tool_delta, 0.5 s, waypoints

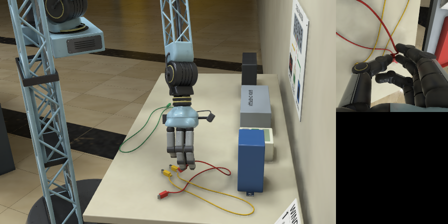R 15 698 1165, -2 91 -40, -25 -39 -88, 5, tips 0 -10 173, 30 16 179, 0 18 180, -30 -26 139. Base. Camera 1579, -2 41 91, 100 5 0

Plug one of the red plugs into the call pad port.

R513448475505522562495t500520489i500499500m500473488r500500500 B500500500
